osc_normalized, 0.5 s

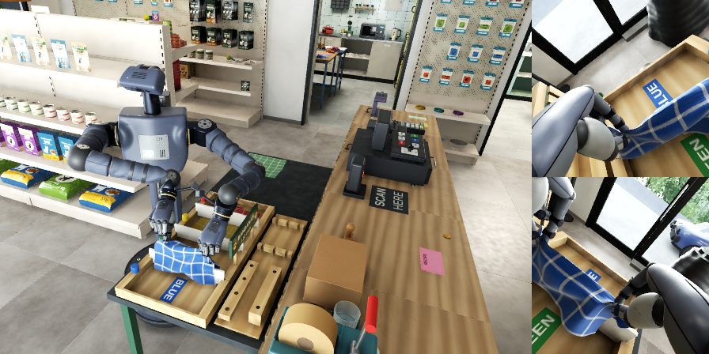R 570 78 129, 27 4 -96, 91 -33 24, 0, tips 16 46 124, 16 60 125, 7 45 62, -10 43 56, -22 42 51. L 670 211 130, -5 -8 -100, -85 53 0, 0, tips 13 -35 124, 17 -48 124, 6 -45 63, -10 -43 56, -22 -42 51. Base. Camera 1562 215 929, -86 18 -49, 17 98 5

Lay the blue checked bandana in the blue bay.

[0.139, -0.082, -0.067, 0.021, 0.063, 0.020, 0.99, 0.000, 0.000, 0.000, 0.000, 0.000, 0.000, 0.000, 0.000, 0.000, 0.000, 0.000, 0.000, 0.000, 0.000, 0.000, 0.130, -0.071, -0.065, -0.002, -0.017, 0.030, 1.00, 0.000, 0.000, 0.000, 0.000, 0.000, 0.000, 0.000, 0.000, 0.000, 0.000, 0.000, 0.000, 0.000, 0.000, 0.000, 0.000, 0.000, 0.000]
